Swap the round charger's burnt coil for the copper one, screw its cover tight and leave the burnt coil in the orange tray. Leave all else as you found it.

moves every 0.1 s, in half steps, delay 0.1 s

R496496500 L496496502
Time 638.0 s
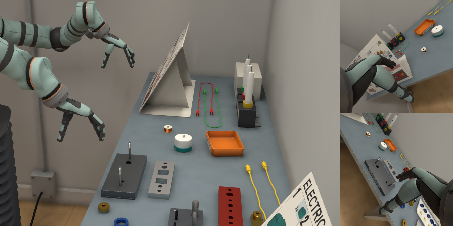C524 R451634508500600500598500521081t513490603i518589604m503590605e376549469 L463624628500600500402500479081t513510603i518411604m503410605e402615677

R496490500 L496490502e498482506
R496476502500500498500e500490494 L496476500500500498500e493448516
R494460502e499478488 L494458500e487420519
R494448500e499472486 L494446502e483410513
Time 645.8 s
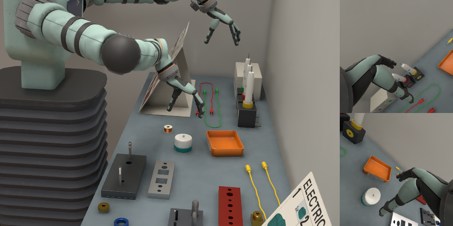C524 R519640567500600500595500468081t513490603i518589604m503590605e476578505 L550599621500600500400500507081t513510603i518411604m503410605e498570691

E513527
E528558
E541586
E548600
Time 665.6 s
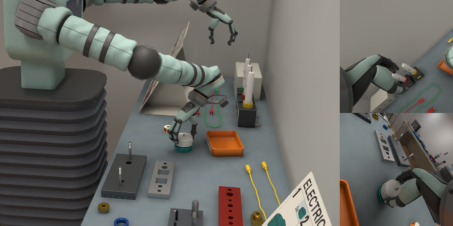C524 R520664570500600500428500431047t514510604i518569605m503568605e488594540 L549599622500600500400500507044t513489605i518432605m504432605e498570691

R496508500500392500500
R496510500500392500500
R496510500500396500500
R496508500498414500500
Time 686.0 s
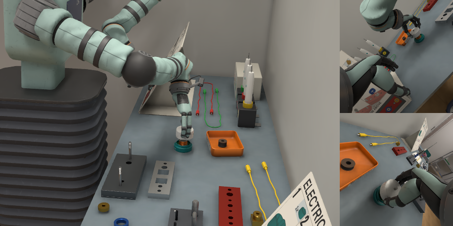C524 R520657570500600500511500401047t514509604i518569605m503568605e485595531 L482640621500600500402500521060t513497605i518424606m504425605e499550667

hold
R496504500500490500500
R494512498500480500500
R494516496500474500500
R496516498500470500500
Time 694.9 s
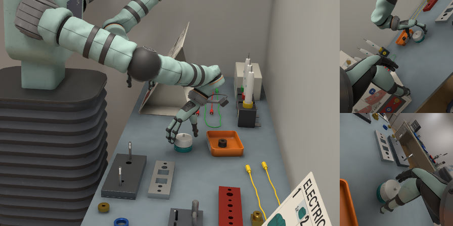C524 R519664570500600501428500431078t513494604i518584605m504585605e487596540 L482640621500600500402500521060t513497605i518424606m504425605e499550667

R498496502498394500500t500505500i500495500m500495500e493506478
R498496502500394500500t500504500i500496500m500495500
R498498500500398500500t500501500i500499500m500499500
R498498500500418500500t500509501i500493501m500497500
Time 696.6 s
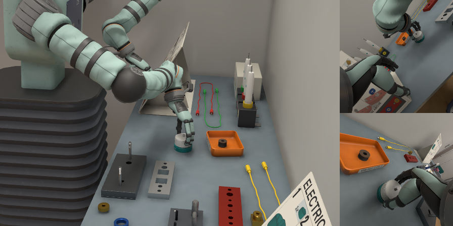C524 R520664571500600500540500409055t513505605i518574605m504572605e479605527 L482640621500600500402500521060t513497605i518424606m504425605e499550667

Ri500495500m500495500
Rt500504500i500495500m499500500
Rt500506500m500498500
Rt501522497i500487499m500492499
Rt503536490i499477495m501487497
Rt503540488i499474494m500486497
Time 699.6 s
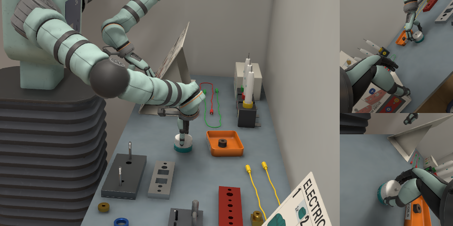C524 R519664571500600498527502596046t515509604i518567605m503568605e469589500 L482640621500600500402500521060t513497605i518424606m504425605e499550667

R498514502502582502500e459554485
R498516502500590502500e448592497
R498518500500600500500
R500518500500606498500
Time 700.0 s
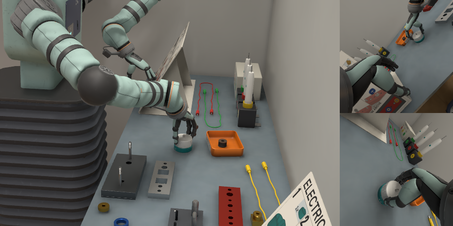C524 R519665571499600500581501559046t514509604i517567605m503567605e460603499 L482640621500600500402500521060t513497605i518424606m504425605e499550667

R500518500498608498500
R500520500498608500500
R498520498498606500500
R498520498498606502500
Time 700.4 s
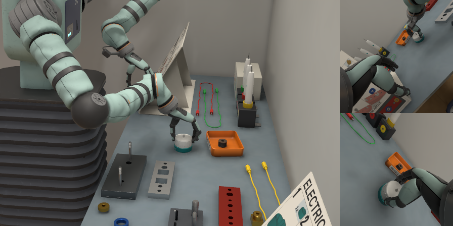C524 R520665571501600501598499482046t513509604i517566605m503567605e457622514 L482640621500600500402500521060t513497605i518424606m504425605e499550667

R498520500500604502500e480580626
R496520500500592502500e478562624
R496520500498580502500e480542616
R494520500498568502500
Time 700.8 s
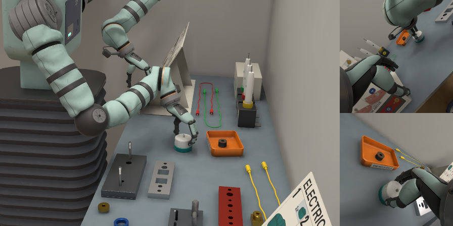C524 R520665571501600501562500421046t510509604i518566605m503568605e453636540 L482640622500600500402500521060t513497605i518424606m504425605e499550667

R494520498500558502500e489514583
R492520499500552502500t508541487e495504569
R492520499500548502500e498498560
R492518499502544502500e501494550
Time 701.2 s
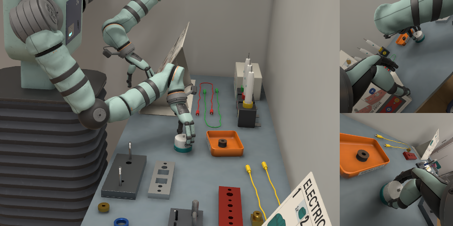C524 R521666571500600499525499403045t503511603i520566605m504570605e452637557 L482640622500600500402500521060t513497605i518424606m504425605e499550667

R490518499502540502500e499494546
R490516499500526500500e498496530
Re497500510
R492516501
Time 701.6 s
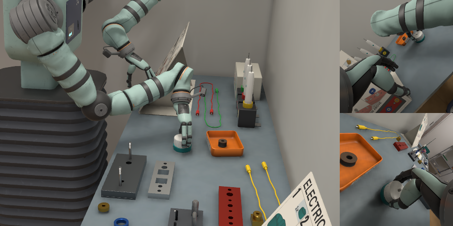C524 R520666571501600499504499400044t501511603i520565605m505570605e452636564 L482640622500600500402500521060t513497605i518424606m504425605e499550667

hold
Rt511532493i497480495m499486497
R494504500t504513499i499492499m500494499
R498492500t500499500i500501500m500500501
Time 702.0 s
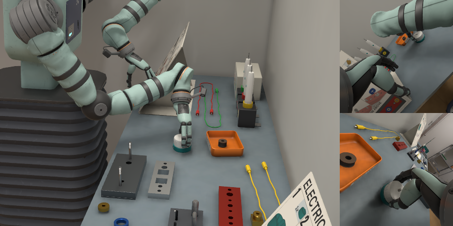C524 R520666571500600499503499400045t501511603i520566605m504571605e452636565 L482640621500600500402500521060t513497605i518424606m504425605e499550667

R498492500t500499500i500501500m500501500
R498494500t500499500i500502500m500502500
Rt500499500i500502500m500502500
R498494500t501495500i500505500m500505500
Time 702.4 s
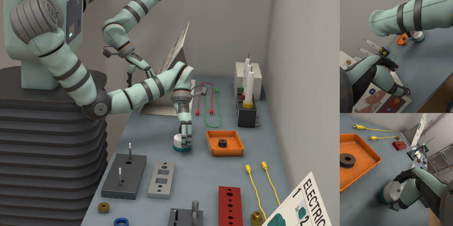C524 R520665571500600499502499400051t501508603i520568605m505573605e452635566 L482640621500600500402500521060t513497605i518424606m504425605e499550667

R498482500500492500500t507489500i499510500m500510500
R498468500500482500500t509487501i498514500m499514500
R496452496500474500500t508486500i498515499m499512499
R493436488500470500500t506491500i499509500
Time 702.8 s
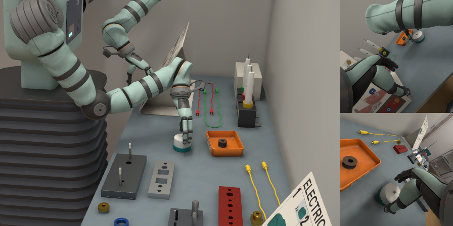C524 R520658571500600500515500401079t509494604i519583605m504587606e451636566 L482640621500600500402500521060t513497605i518424606m504425605e499550667

R482426467500470500500i499506499m500503500
R472424446500470500500m500501500
R472438444500468502500
R475456452498468502500t501500500
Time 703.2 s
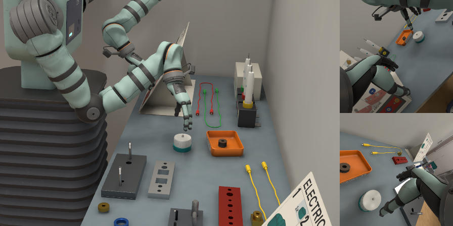C524 R516643561500600501538501407081t512489603i518590604m504590605e446639563 L482640621500600500402500521060t513497605i518424606m504425605e499550667

R482472465498474500500
R489484481500480500500
R495492492500488500500
hold
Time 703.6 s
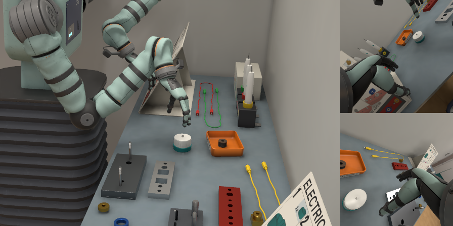C524 R513639556500600500552500415081t513490603i518590604m504590605e445640557 L482640621500600500402500521060t513497605i518424606m504425605e499550667

hold
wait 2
R498498498
hold
R498498498
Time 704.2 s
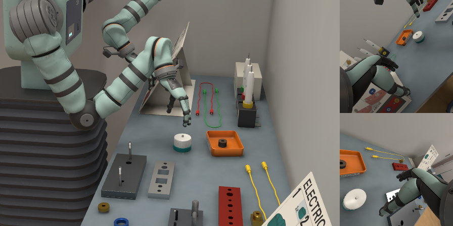C524 R513640556500600500552500415081t513490603i518590604m504590605e445641557 L482640621500600500402500521060t513497605i518424606m504425605e499550667

hold
R498498500
hold
hold
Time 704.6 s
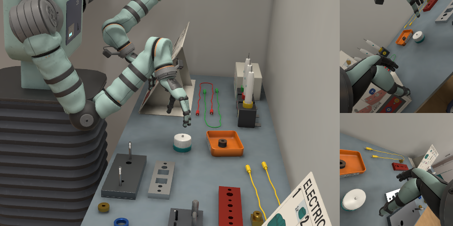C524 R513640556500600500552500415081t513490603i518590604m504590605e445641557 L482640621500600500402500521060t513497605i518424606m504425605e499550667

hold
hold
hold
hold
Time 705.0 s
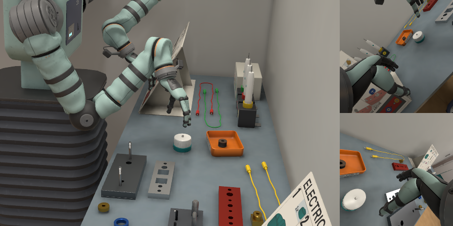C524 R513640556500600500552500415081t513490603i518590604m504590605e445641557 L482640621500600500402500521060t513497605i518424606m504425605e499550667

done
